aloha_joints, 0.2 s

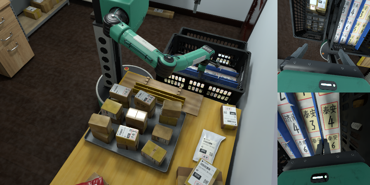R joints 81 22 -100 82 -97 75 -117, 629 -71 761, 0 0 -100, 0 -100 0, 4. L joints 83 59 -60 122 99 -112 63, 465 285 1045, 0 0 -100, -1 -100 0, 110. Torso joints 575. Base. Camera 641 -1207 1916, -24 57 -79, 92 38 0
[1.440, 1.024, -1.052, 2.128, 1.726, -1.952, 1.108, 1.00, 1.405, 0.377, -1.752, 1.437, -1.698, 1.312, -2.046, 0.03, 0.575, 0.000, 0.000, 0.000]

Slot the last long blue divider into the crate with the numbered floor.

[1.440, 1.023, -1.052, 2.128, 1.726, -1.952, 1.108, 1.00, 1.389, 0.369, -1.758, 1.418, -1.707, 1.297, -2.053, 0.00, 0.575, 0.000, 0.000, 0.000]
